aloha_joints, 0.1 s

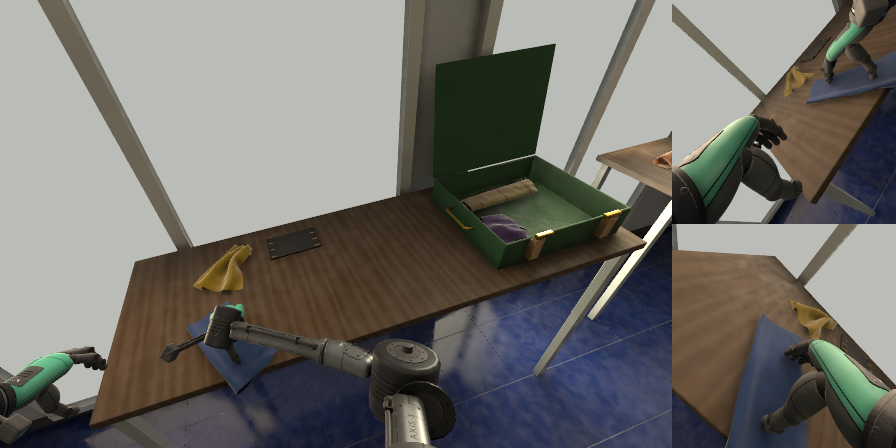R joints 53 27 -70 89 26 -63 52, 545 -31 14, 2 1 -100, 98 21 2, 96, tips 16 -7 123, 21 106 124, 4 107 125, -13 107 122, -28 104 102. L joints 19 64 -28 118 51 -48 17, 481 230 98, 14 -7 -99, -90 41 -16, 65, tips 15 -6 124, 21 -87 125, 4 -87 125, -12 -87 122, -28 -90 109. Torso joints 325. Base. Camera 60 -213 700, 75 -17 -63, -29 -95 -8
[0.331, 1.124, -0.496, 2.062, 0.898, -0.832, 0.300, 0.68, 0.015, -0.006, 0.124, 0.021, -0.087, 0.125, 0.004, -0.087, 0.125, -0.012, -0.087, 0.122, -0.028, -0.090, 0.109, 0.926, 0.471, -1.223, 1.560, 0.461, -1.094, 0.899, 1.00, 0.016, -0.007, 0.123, 0.021, 0.106, 0.124, 0.004, 0.107, 0.125, -0.013, 0.107, 0.122, -0.028, 0.104, 0.102, 0.325, 0.000, 0.000, 0.000]

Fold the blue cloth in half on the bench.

[0.332, 1.124, -0.496, 2.061, 0.898, -0.832, 0.300, 0.68, 0.015, -0.006, 0.124, 0.021, -0.087, 0.125, 0.004, -0.087, 0.125, -0.012, -0.088, 0.122, -0.028, -0.089, 0.109, 0.906, 0.458, -1.212, 1.574, 0.394, -1.167, 1.007, 1.00, 0.016, -0.007, 0.123, 0.021, 0.106, 0.124, 0.004, 0.106, 0.125, -0.012, 0.107, 0.122, -0.028, 0.104, 0.102, 0.325, 0.000, 0.000, 0.000]
